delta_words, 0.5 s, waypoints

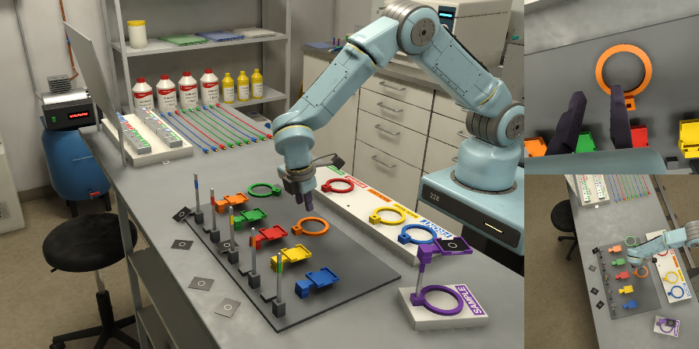R 103 546 951, 21 97 12, 50 0 -86, 30. Base. Camera 612, 0 44 90, 100 1 0

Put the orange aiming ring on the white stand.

R left 24 down 13 near 46 tipaway 0 B500499500
